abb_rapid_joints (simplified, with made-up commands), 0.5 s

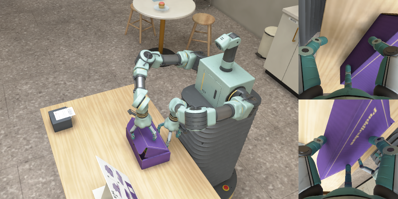R joints 106 7 -111 78 -91 93 41, 510 9 939, -11 1 -99, -99 8 11, 113, tips 0 -66 146, 55 32 146, -55 32 147. L joints 107 11 -121 128 -123 73 154, 370 29 855, 16 -1 -99, 56 83 8, 111, tips 0 63 147, 56 -32 146, -55 -32 147. Torso joints 318. Base. Camera 1008 936 2127, -36 -65 -67, -89 45 4
T_ROB_R: MoveAbsJ [106.4,6.5,-110.9,78.1,-91.3,92.9,41.4], v10, fine, tool0;
T_ROB_R: g_MoveTo 112.7;
T_ROB_R: Set_thumb [0.0,-66.0,146.1];
T_ROB_R: Set_index [55.1,31.6,146.4];
T_ROB_R: Set_middle [-55.2,31.7,146.9];
T_ROB_L: MoveAbsJ [107.4,10.9,-120.5,128.0,-123.1,72.9,153.7], v10, fine, tool0;
T_ROB_L: g_MoveTo 111.4;
T_ROB_L: Set_thumb [0.0,63.2,147.1];
T_ROB_L: Set_index [55.6,-32.4,146.1];
T_ROB_L: Set_middle [-54.8,-32.2,146.9];
Set_torso [318.3];
Set_base [0.0,0.0,0.0];

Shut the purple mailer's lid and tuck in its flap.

T_ROB_R: MoveAbsJ [102.5,5.3,-111.6,72.8,-88.3,95.8,35.5], v50, fine, tool0;
T_ROB_R: g_MoveTo 98.7;
T_ROB_R: Set_thumb [0.0,-59.8,147.2];
T_ROB_R: Set_index [54.5,31.3,146.1];
T_ROB_R: Set_middle [-54.7,30.7,147.0];
T_ROB_L: g_MoveTo 111.7;
T_ROB_L: Set_thumb [0.0,64.0,146.1];
T_ROB_L: Set_index [55.2,-32.3,146.1];
T_ROB_L: Set_middle [-55.3,-31.1,147.0];
